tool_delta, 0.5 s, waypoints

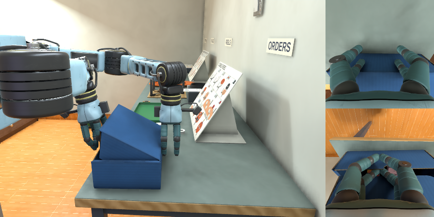R -183 302 625, 21 98 0, 3 0 100, 0, tips 19 -7 131, 19 6 131, -19 6 130, -19 -7 130. L 25 317 653, 0 100 1, -2 1 -100, 72, tips 19 44 131, 19 -45 131, -19 -45 131, -19 45 131. Base. Camera 379, 0 29 96, 100 -1 0

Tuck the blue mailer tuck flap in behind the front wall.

R500500500500500500500t500503499i500496499m500497499r500504499 L472475421500500499469t500484500i500516500m500516500r500484500 B500500500
